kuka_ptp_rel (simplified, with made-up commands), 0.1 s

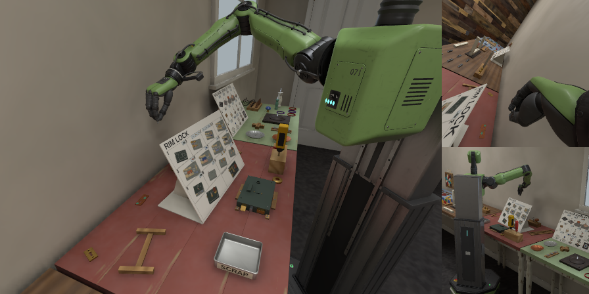R joints -30 117 102 18 94, 525 -350 311, 21 11 -97, 77 59 24, 0, tips 14 39 124, 24 55 126, 7 52 126, -10 41 61. Torso joints 727. Base. Camera 523 367 550, -27 -85 -45, -96 29 3

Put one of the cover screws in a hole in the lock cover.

PTP_REL {A1 0.02, A2 0.04, A3 -0.06, A4 0.11, A5 0.05}
SET_base({forward -9.7, left 0.0, turn_left 0.27})
